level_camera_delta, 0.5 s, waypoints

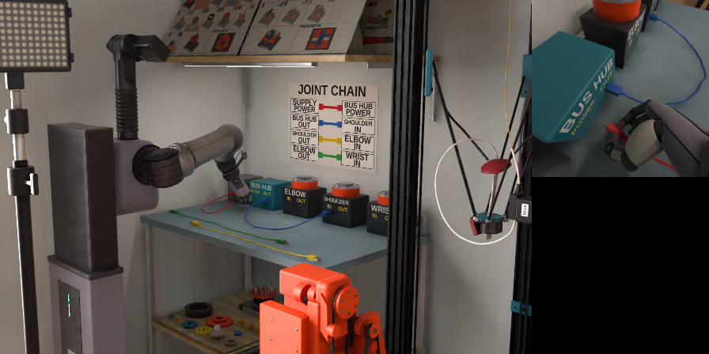R -76 507 2423, 9 74 67, 54 53 -65, 3, tips 16 27 91, 16 46 92, 6 38 53, -8 36 47. Base. Camera 1401, 0 17 99, 100 0 0

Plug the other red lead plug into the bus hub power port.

R500500500500500500498t501507497i501495497m500500500r500500500 B500500500
